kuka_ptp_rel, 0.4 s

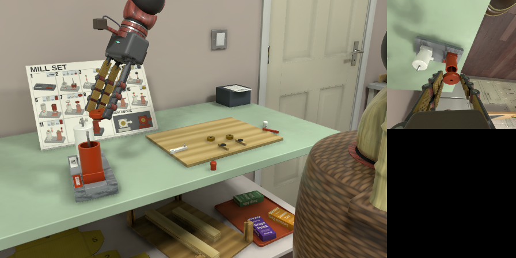R joints -23 9 38 86 43 47 76, 533 359 1054, -7 51 -86, -99 -12 0, 46. Torso joints 269. Camera -176 615 1253, 77 -55 -33, -59 -81 -2

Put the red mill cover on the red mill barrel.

PTP_REL {A1 -2.90, A2 1.82, A3 -0.66, A4 -1.32, A5 -0.33, A6 -1.19, A7 3.02}
GRIP(43.7)
